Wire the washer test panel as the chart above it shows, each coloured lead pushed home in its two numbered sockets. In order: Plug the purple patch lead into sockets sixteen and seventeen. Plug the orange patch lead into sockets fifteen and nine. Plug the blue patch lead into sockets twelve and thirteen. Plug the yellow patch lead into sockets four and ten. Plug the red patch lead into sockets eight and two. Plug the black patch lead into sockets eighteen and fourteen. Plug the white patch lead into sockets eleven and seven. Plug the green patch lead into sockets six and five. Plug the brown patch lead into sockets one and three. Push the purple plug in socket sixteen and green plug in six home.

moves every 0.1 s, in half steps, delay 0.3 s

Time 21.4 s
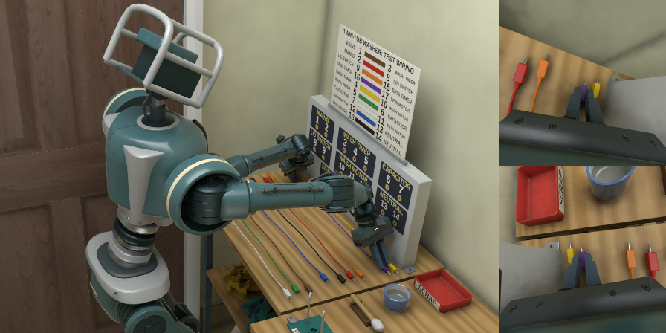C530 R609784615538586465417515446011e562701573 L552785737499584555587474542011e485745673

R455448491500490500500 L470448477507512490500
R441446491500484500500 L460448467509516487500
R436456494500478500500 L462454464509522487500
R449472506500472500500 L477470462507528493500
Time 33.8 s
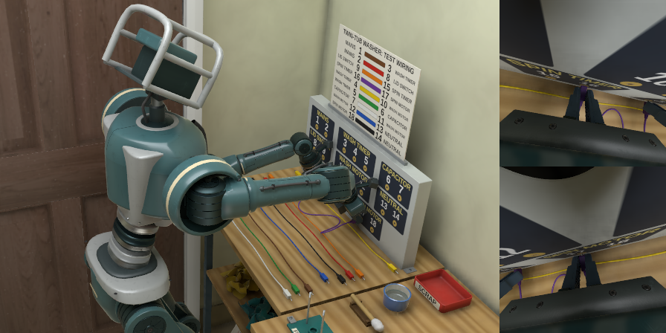C530 R597778664540585534540517410011e560698580 L580778699552585507540483410011e481748676

R512502504
hold
hold
R512502504502500497510
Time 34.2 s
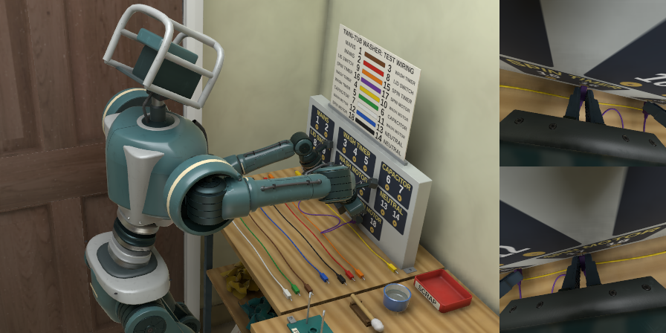C530 R597778664540585535540517410011e560697579 L580778699552585507540483410011e481748676

R512502504501500496505
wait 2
R503504499
R498504496
R492502494
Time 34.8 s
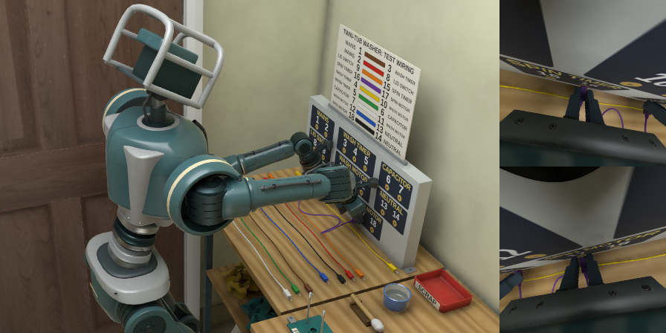C530 R598777664541584535541517410016e560697579 L580778699552585507540483410011e481748676

R485500494
R486498495
hold
hold
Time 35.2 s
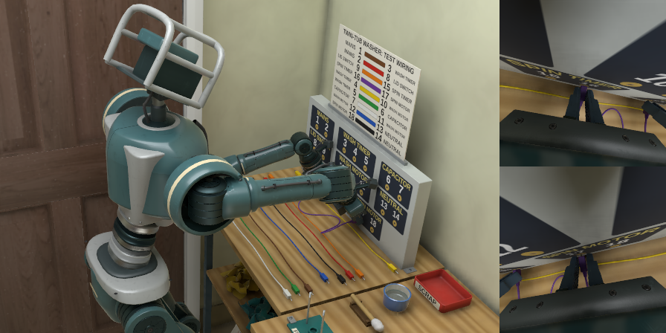C530 R597778664542584535541517410016e560697579 L580778699552585507540483410011e481749676

R500500500500500500484
hold
hold
hold
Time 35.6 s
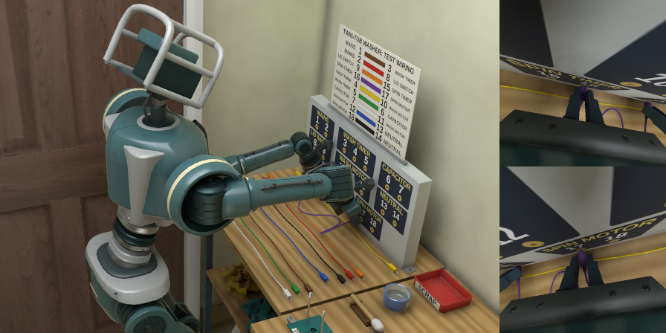C530 R595778663542584535541517410016e560697578 L580778699552585507540483410011e481749676

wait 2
R506500502
R512500504
R521500508
R529502511
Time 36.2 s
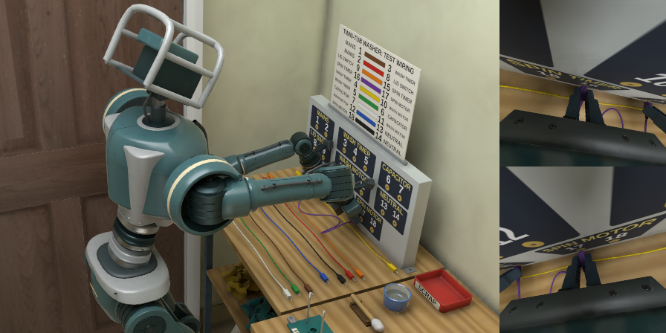C530 R595778663542584535541517410011e560697578 L580778699552585507540483410011e481749676

R529502511
R525502510
hold
R525502510503502495500
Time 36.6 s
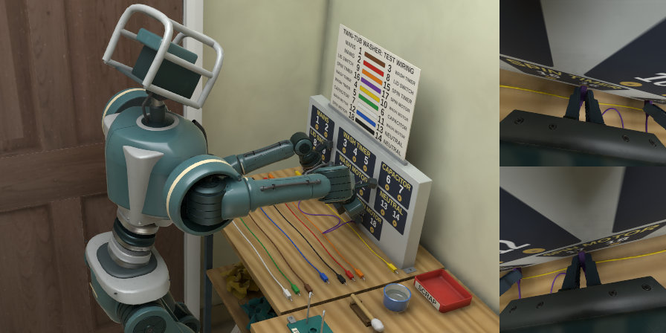C530 R596778663540585534541517410011e560697579 L580778699552585507540483410011e481748676

R520502506
R512502504e499496502
R506502502e499492502
R500502500
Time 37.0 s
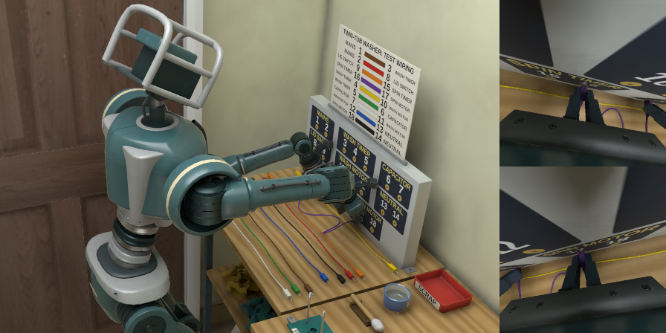C530 R596778663540585534541517410011e560698579 L580778699552585507540483410011e481748676

hold
hold
R500500500500500500510 L500498500500500500510
R500500500500500500506 L500498500500500500506
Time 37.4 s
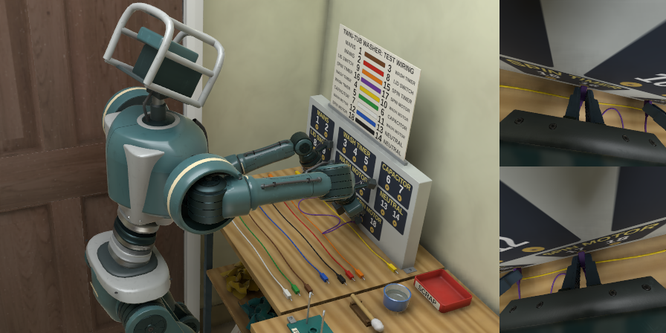C530 R596778663542584535541517410011e560696579 L580778699552585507540483410011e481748676

hold
hold
R498500499 L497502501
R492494494 L490496498
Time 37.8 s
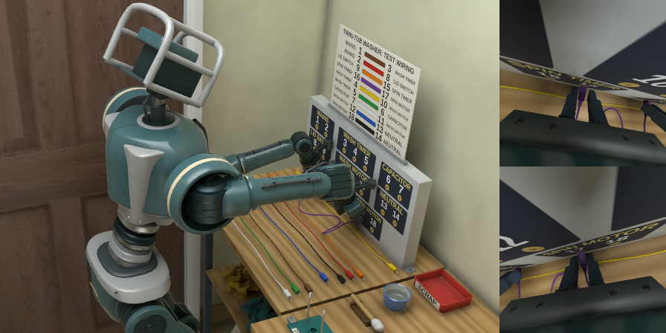C530 R596778663542584535541517410017e560696579 L580778699552585507540483410017e481748676

R482486487 L477486494
R469476478500504500500 L463476494500494500500
R463472469500508500500 L451474497500488500500
R470474467498514499500 L448478512500480500500
